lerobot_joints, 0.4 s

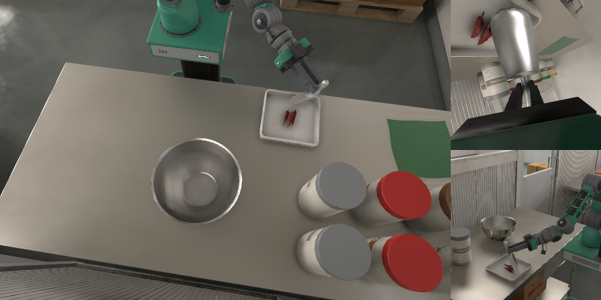R joints -76 -14 56 99 31 -27 31, 350 510 170, 65 70 -31, -71 70 10, 18. Torso joints 524. Camera 884 292 836, -38 -5 -92, -15 99 1
{"j1.pos": -76.3, "j2.pos": -14.4, "j3.pos": 56.0, "j4.pos": 99.5, "j5.pos": 31.4, "j6.pos": -27.1, "j7.pos": 31.0, "grip.pos": 16, "t1.pos": 524.2}

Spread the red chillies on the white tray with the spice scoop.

{"j1.pos": -69.0, "j2.pos": -12.7, "j3.pos": 55.1, "j4.pos": 98.3, "j5.pos": 23.9, "j6.pos": -29.3, "j7.pos": 25.2, "grip.pos": 1, "t1.pos": 524.2}
